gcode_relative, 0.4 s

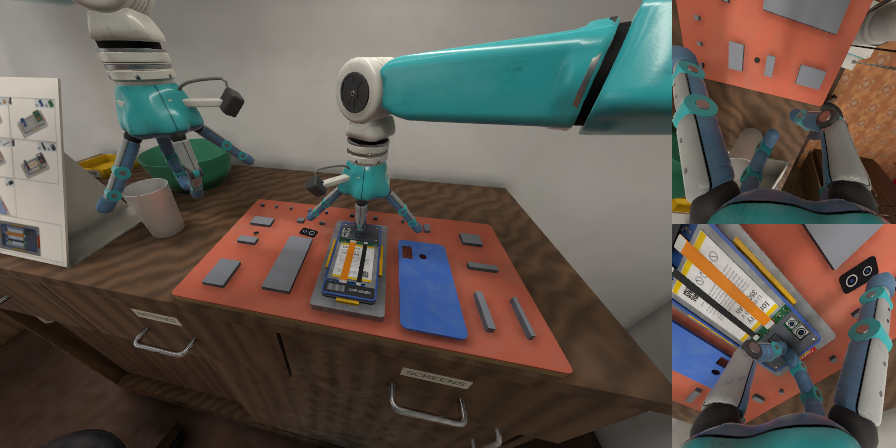R 483 45 45, 0 0 -100, 100 2 0, 0, tips 0 -5 121, 94 0 111, 0 6 121, -96 0 109. L 397 287 143, -1 0 -100, -49 -87 0, 22, tips 0 17 123, 96 0 109, 0 -18 123, -92 0 112. Base. Camera 160 19 293, 78 18 -60, 22 -98 0

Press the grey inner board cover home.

T1 G91 G1 X-0.4 Y0.3 Z-5.3
T1 M100 (thumb) 0.0 6.1 -4.4
T1 M100 (index) -8.2 0.0 6.2
T1 M100 (middle) 0.0 -8.1 -6.1
T1 M100 (ring) 6.3 0.0 5.0
T2 G91 G1 X-0.5 Y0.0 Z0.2 A0.0 B0.0 C0.0 S21.6
